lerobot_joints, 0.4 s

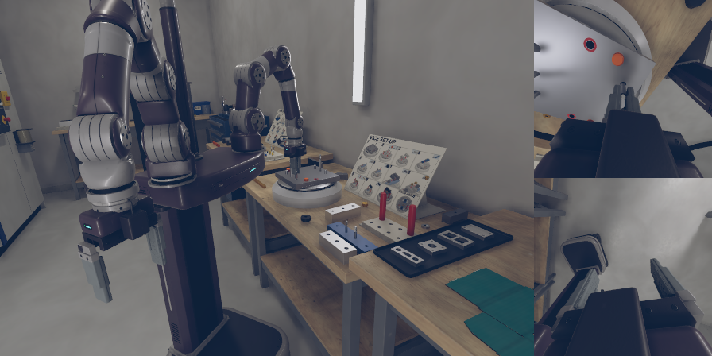R joints 54 17 19 107 0 37 -54, 269 -479 255, 0 0 -100, 0 -100 0, 94. L joints 78 12 44 111 0 13 -100, 120 462 148, 0 0 -100, -38 -92 0, 11. Torso joints 729. Base. Camera 685 -720 537, -50 81 -30, 86 50 -6
{"right_j1.pos": 54.3, "right_j2.pos": 16.6, "right_j3.pos": 19.1, "right_j4.pos": 107.0, "right_j5.pos": 0.0, "right_j6.pos": 37.4, "right_j7.pos": -54.3, "right_grip.pos": 100, "left_j1.pos": 77.5, "left_j2.pos": 12.2, "left_j3.pos": 43.7, "left_j4.pos": 111.0, "left_j5.pos": -0.2, "left_j6.pos": 13.1, "left_j7.pos": -100.0, "left_grip.pos": 11, "t1.pos": 728.6, "forward.pos": 0.0, "left.pos": 0.0, "turn_left.pos": 0.0}

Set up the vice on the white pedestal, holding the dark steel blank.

{"right_j1.pos": 54.3, "right_j2.pos": 16.6, "right_j3.pos": 19.1, "right_j4.pos": 107.0, "right_j5.pos": 0.0, "right_j6.pos": 37.4, "right_j7.pos": -54.3, "right_grip.pos": 100, "left_j1.pos": 77.6, "left_j2.pos": 13.5, "left_j3.pos": 44.5, "left_j4.pos": 110.3, "left_j5.pos": -0.2, "left_j6.pos": 11.6, "left_j7.pos": -100.1, "left_grip.pos": 0, "t1.pos": 728.6, "forward.pos": 0.0, "left.pos": 0.0, "turn_left.pos": 0.0}
